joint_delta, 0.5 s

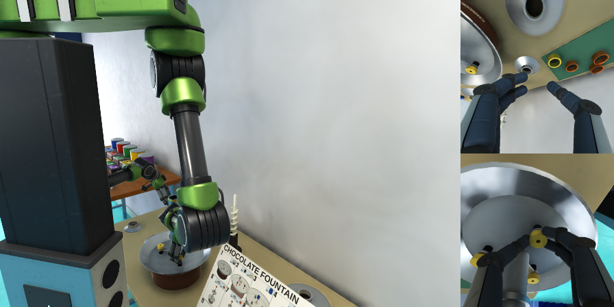R joints -37 -36 108 -37 -47 -106, 253 -136 131, 2 14 -99, -97 26 2, 16, tips 0 -17 144, 12 15 145, -12 16 146. L joints -20 -3 97 -13 -47 -126, 525 26 231, 18 -41 -89, 94 34 3, 30, tips 0 24 145, 12 -23 147, -12 -23 146. Torso joints 800. Base. Camera -553 -490 810, 94 19 -28, 20 -98 2

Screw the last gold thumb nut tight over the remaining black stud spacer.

R369565470465111957485t500531482i500476489m500475488 L500500500500500500501t500500500i500500500m500500500 B500500500
